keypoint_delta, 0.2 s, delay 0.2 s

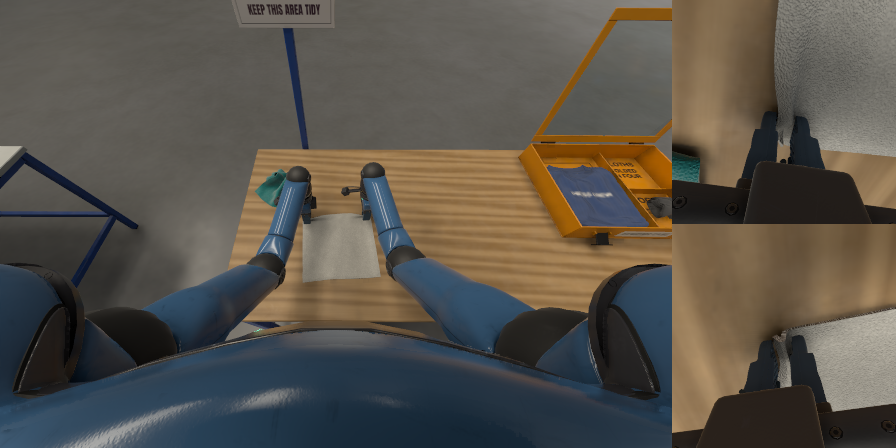R 122 774 488, 1 100 -9, 7 -9 -99, 16. L -117 774 471, 1 100 -9, 7 -9 -99, 16. Base. Head 0 60. Camera 788, 0 87 50, 100 0 0

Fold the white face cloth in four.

R501503496501500489499501509 L500503496500501509501499490 B500500500 E500499
